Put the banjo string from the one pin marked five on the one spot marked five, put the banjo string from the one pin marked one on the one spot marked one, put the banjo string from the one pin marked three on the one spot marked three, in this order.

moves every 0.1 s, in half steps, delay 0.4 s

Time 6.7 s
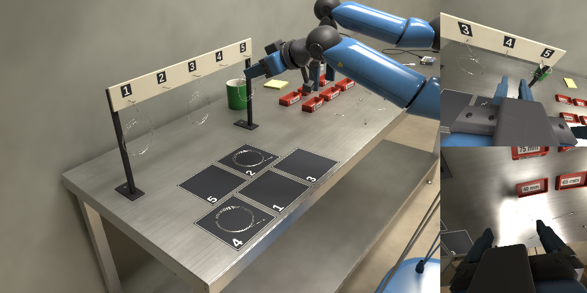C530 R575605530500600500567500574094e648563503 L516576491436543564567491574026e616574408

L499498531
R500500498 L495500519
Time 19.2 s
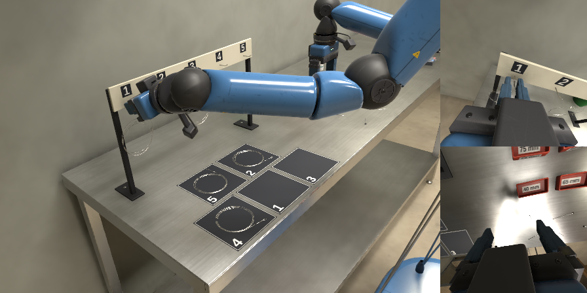C530 R574605529500600500567500574094e648563503 L445575442435537566566486574014e563557406

hold
hold
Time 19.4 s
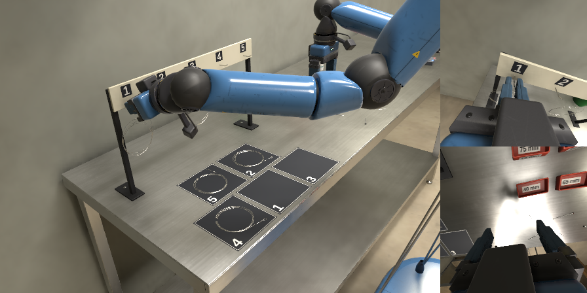C530 R574605529500600500567500574094e648563503 L445575442435537566566486573005e563557406

hold
hold
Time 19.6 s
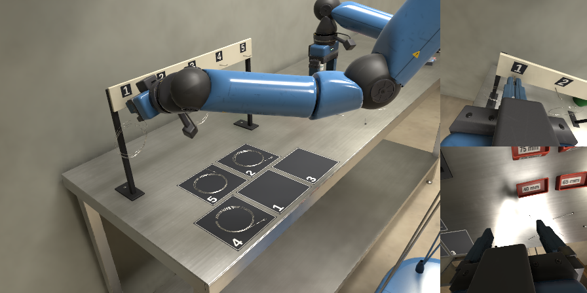C530 R574605529500600500567500574094e648563503 L445575442435537566566486573005e563557406

hold
hold
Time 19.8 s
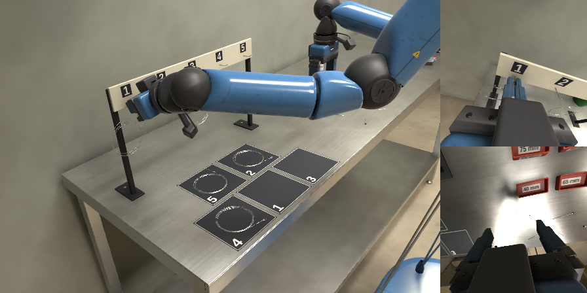C530 R574605529500600500567500574094e648563503 L445575442435537566566486573005e563557406

hold
hold
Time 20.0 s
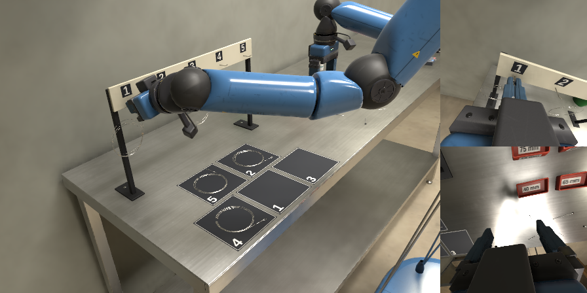C530 R574605529500600500567500574094e648563503 L445575442435537566566486573005e563557406

L503496495
L507494493
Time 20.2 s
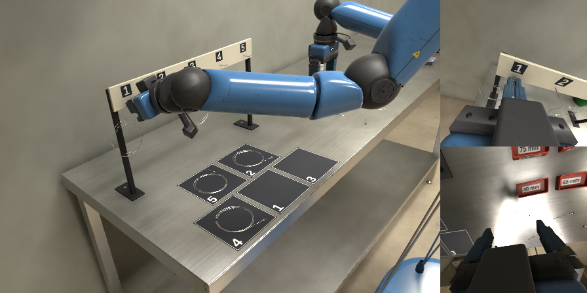C530 R574605529500600500567500574094e648563503 L445575442435537566566486573005e563557406

L509496493
L509498493
